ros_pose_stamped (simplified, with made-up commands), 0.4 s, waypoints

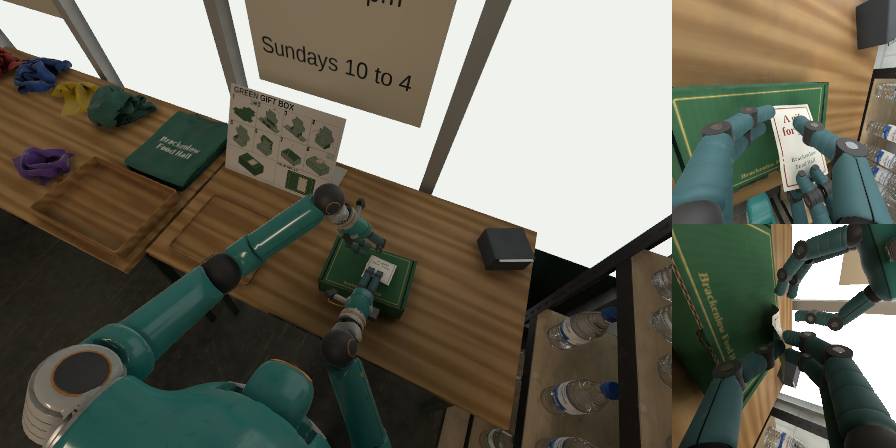R 495 -51 138, 93 0 -37, 37 3 93, 0, tips 0 -7 145, 12 6 146, -12 5 146. L 573 -14 130, 18 -48 -86, 1 -87 49, 24, tips 0 18 146, 12 -18 147, -12 -29 149. Base. Camera 128 -106 904, 51 23 -83, 44 -90 2
right_pose: {position: {x: 0.4945, y: -0.0506, z: 0.1376}, orientation: {x: 0.577, y: 0.595, z: 0.391, w: 0.400}}
right_gripper: {position: 0.0000}
right_thumb: {thumb_x: 0.0000, thumb_y: -0.0072, thumb_z: 0.1445}
right_index: {index_x: 0.0115, index_y: 0.0059, index_z: 0.1458}
right_middle: {middle_x: -0.0115, middle_y: 0.0052, middle_z: 0.1461}
left_pose: {position: {x: 0.5730, y: -0.0138, z: 0.1303}, orientation: {x: 0.964, y: 0.027, z: 0.085, w: 0.250}}
left_gripper: {position: 0.0245}
left_thumb: {thumb_x: 0.0000, thumb_y: 0.0185, thumb_z: 0.1456}
left_index: {index_x: 0.0115, index_y: -0.0176, index_z: 0.1467}
left_middle: {middle_x: -0.0115, middle_y: -0.0286, middle_z: 0.1492}
base: {forward: 0.0000, left: 0.0000, turn_left: 0.000}

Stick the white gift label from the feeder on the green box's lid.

right_pose: {position: {x: 0.5011, y: -0.0502, z: 0.1534}, orientation: {x: 0.564, y: 0.580, z: 0.412, w: 0.418}}
right_thumb: {thumb_x: 0.0000, thumb_y: 0.0016, thumb_z: 0.1404}
right_index: {index_x: 0.0115, index_y: 0.0002, index_z: 0.1430}
right_middle: {middle_x: -0.0115, middle_y: -0.0013, middle_z: 0.1435}
left_pose: {position: {x: 0.5726, y: -0.0026, z: 0.1344}, orientation: {x: 0.963, y: 0.025, z: 0.084, w: 0.254}}
left_gripper: {position: 0.0195}
left_thumb: {thumb_x: 0.0000, thumb_y: 0.0183, thumb_z: 0.1452}
left_index: {index_x: 0.0115, index_y: -0.0177, index_z: 0.1466}
left_middle: {middle_x: -0.0115, middle_y: -0.0181, middle_z: 0.1470}
base: {forward: 0.0006, left: 0.0000, turn_left: 0.000}
